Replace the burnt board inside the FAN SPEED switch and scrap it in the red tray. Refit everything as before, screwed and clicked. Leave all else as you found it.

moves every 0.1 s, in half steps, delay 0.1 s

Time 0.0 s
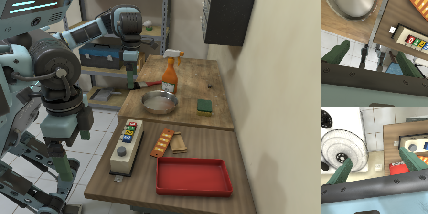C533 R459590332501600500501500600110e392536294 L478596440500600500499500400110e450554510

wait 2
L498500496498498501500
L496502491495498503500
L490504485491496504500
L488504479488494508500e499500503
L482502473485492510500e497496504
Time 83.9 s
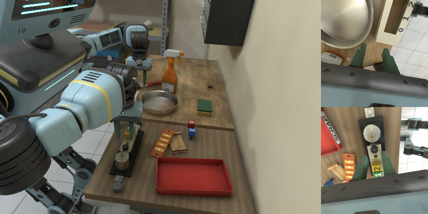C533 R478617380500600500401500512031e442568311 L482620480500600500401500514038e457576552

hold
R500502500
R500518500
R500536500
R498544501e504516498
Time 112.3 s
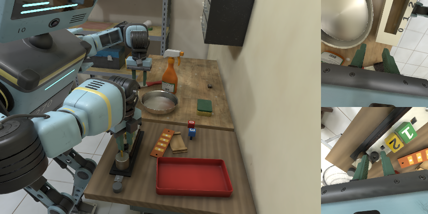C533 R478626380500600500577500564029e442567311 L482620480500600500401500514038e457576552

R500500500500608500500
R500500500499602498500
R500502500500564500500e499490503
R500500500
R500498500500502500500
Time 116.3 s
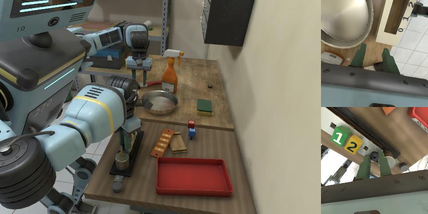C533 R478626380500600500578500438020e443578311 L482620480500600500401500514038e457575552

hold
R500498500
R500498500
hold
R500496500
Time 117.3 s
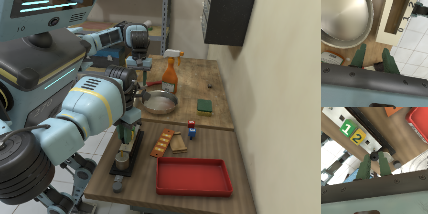C533 R477615378501600500574500432020e442572310 L482620480500600500401500514038e457575552

R462476441501536502500e449488449 Le504508498
R453492425500536500500e431496436
R447500419500534500500
R452506423498534501500
R460520435499536503500
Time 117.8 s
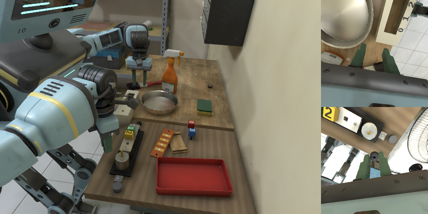C533 R465613358501600500547500412020e424571294 L481620480500600500401500514038e457576552

R474546459501536502500
R488570479500534500500
R496584491498534501500
R499586498500534500500e493530495
R498570501499534498500
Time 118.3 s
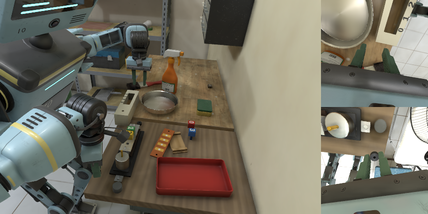C533 R461631352500600501515501401020e417580289 L482620480500600500401500513038e457576552

R500546500499532498500
R500524500500520500500
hold
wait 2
R500502500
R500506500
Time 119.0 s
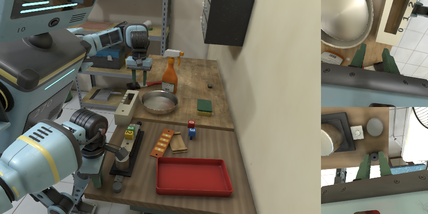C533 R461638352500600500500500400020e416583289 L482620480500600500401500514038e457576552

R500508500
R500510500
R500510500
R500500500
hold
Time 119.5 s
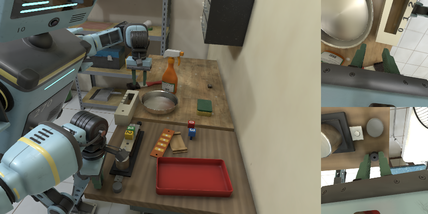C533 R461639352500600500500500400020e416583289 L481620480500600500401500514038e457576552

hold
hold
hold
hold
R500500500500500500511
hold
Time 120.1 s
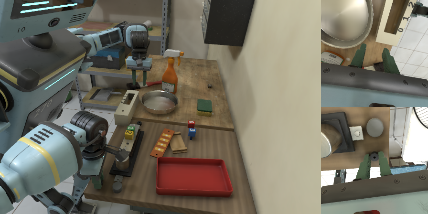C533 R461639352500600500500500400020e416583289 L482620480500600500401500514038e457576552

hold
hold
R500500500500500500522
R500498500500504500500 L499500489
R500496500500510500500 L499498471
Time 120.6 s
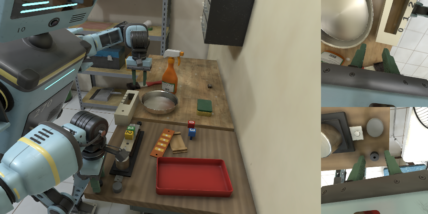C533 R461639352500600500499500400053e416583289 L481620479500600500401500514038e458576552

R500492500500520500500 L498498445
R500488500500528500500 L497498421
R500486500500532500500 L498496408
R502486499500534500500 L497496402e568482411
R500486500500534500500e500496500 L496496400e559480407
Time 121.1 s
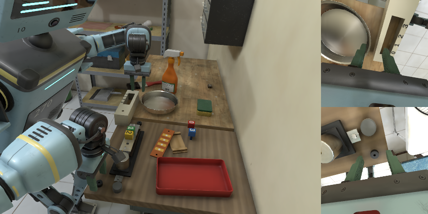C533 R461636352500600500473500404053e416582289 L481619458500600500401500514038e474573534

R500486500500534500500e499494498 L496496400e556482404
R500488500500536500500e500492500 L496496400e544488403
R500486500500536500500 L498496399e537488398
R500486500500534500500 L498498399e530492401
R500484500500534500500 L496496400e522492398
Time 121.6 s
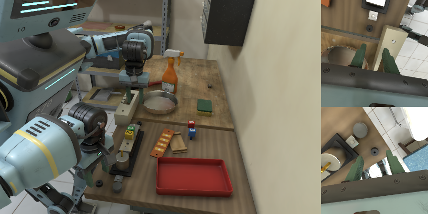C533 R461632352500600500443500418053e416580289 L481618430500600500401500513038e487569506

R500486500500534500500 L496496400e514488400
R500486500500534500500 L497496402
R500486500500536500500 L498496403
R500484500500536500500 L497496406
R500486500498534501500 L496498424
